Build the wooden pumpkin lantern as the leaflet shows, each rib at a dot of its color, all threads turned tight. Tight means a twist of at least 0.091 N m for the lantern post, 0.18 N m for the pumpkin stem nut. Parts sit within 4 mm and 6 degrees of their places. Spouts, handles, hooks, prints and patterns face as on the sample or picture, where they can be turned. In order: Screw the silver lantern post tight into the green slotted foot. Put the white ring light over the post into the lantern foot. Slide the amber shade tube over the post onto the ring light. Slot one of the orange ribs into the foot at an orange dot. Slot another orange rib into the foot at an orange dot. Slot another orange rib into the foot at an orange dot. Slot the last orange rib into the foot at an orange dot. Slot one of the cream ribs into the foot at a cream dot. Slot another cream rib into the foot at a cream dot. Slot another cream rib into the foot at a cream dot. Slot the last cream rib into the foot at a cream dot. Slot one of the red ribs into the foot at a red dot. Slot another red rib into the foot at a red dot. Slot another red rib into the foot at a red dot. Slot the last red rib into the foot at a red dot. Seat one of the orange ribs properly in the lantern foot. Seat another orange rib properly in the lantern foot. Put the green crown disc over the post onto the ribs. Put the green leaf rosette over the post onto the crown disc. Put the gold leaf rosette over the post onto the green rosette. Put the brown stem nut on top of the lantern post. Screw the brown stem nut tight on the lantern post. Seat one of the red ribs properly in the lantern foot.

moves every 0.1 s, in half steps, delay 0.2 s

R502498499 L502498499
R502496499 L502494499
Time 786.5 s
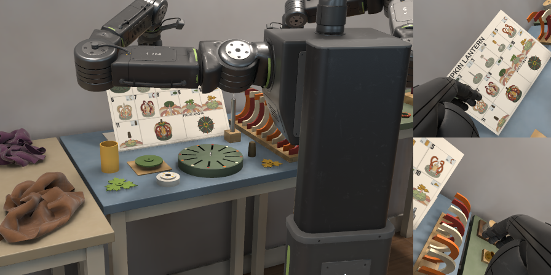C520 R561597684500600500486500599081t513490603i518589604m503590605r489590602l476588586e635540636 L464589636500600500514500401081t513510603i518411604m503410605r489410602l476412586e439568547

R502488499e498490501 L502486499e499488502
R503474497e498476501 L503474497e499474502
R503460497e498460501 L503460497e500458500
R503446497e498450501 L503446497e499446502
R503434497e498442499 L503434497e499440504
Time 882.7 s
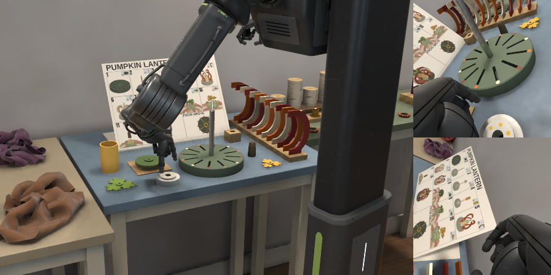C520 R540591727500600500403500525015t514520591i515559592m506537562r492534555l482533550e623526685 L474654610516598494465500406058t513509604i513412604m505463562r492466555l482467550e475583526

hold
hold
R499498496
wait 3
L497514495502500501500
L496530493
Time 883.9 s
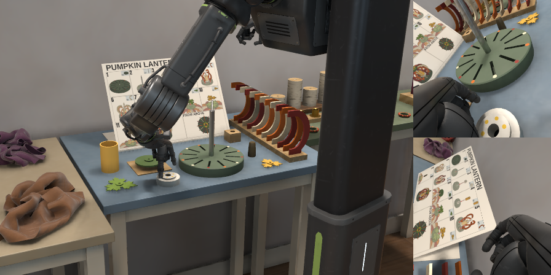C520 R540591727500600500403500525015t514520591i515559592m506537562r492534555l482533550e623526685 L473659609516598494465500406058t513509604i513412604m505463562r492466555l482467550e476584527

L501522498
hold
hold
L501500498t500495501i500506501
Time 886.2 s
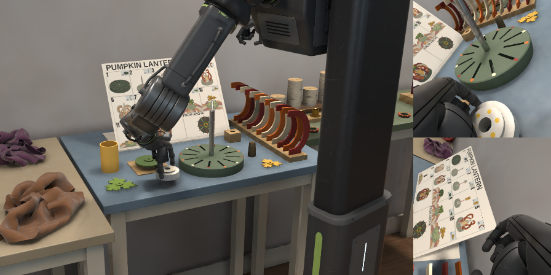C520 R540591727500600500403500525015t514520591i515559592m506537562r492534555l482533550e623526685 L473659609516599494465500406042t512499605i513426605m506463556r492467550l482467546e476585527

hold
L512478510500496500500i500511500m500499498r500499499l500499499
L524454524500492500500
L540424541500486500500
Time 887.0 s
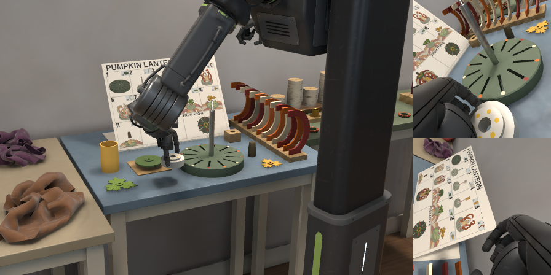C520 R540591727500600500403500525015t514520591i515559592m506537562r492534555l482533550e623526685 L478649614516599495471500404043t512499605i512426605m506462552r492465548l482465543e476584526

L566378567502478499500e520520547
L564378566501478498500e524522559
L564378566501478498500e520520575
L564380566500478500500e496504584
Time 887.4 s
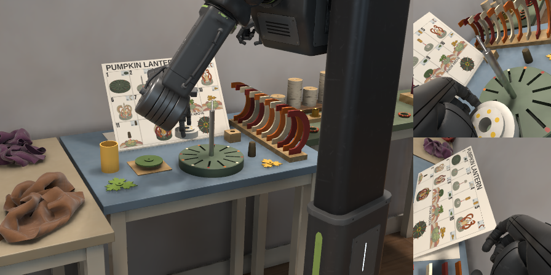C520 R540591727500600500403500525015t514520591i515559592m506537562r492534555l482533550e623526685 L488631625516599497482500402043t513499605i512426605m506462552r491464547l482465543e477586530

L562390566500480500500e473488592
L559424563500482500500e466478588
L554464557501484498500e471478579
L540504541501488498500e477482552
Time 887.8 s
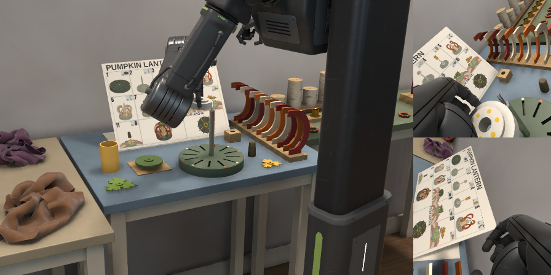C520 R540591727500600500403500525015t514520591i515559592m506537562r492534555l482533550e623525685 L497614635517599498492500400043t513499605i512426605m506462552r491464547l482465543e478587542

L525530522e489490524
L512544508e499498504
L504546499
L501534496502500501500
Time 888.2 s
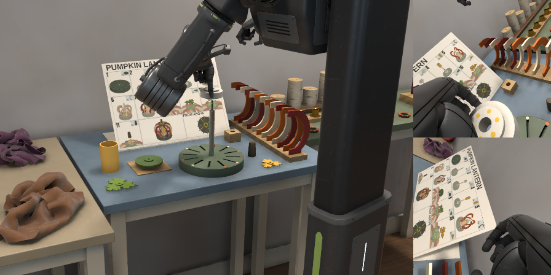C520 R540591727500600500403500525015t514520591i515559592m506537562r492534555l482533550e623525685 L505610644517598499500499400042t513499605i512426605m506462552r491464547l482465543e474584551

hold
hold
hold
hold
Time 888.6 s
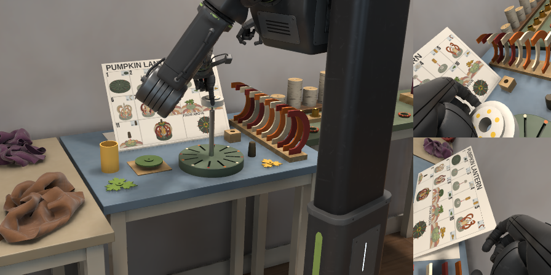C520 R540591727500600500403500525015t514520591i515559592m506537562r492534555l482533550e623525685 L505616644517599500501500400042t513499605i512426605m506462552r491464547l482465543e475585550

Lt499489500i501511500
hold
hold
hold
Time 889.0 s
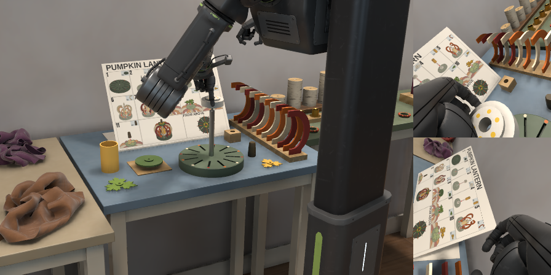C520 R540591727500600500403500525015t514520591i515559592m506537562r492534555l482533550e623525685 L505616644517599500501500400043t512499605i513426605m506462552r491464547l482465543e475585550

L501500498
L499504496
L500508494
L500512492
L500512492t502489501
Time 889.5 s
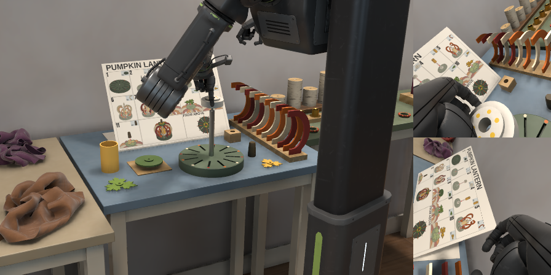C520 R540591727500600500403500525015t514520591i515559592m506537562r492534555l482533550e623525685 L505616645517599500501500400043t511499605i513426605m506462552r491464547l482465543e475585550

L500512492501500498500
L500514494
L499514496
L499514496
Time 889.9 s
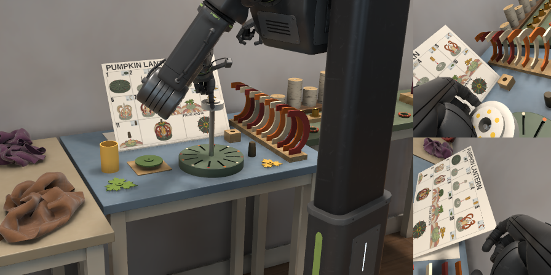C520 R540591727500600500403500525015t514520591i515559592m506537562r492534555l482533550e623525685 L505618644517598500501500400043t512499605i513426605m506462552r491464547l482465543e475585549

L499512496
L499512496
L499512498
L501512498
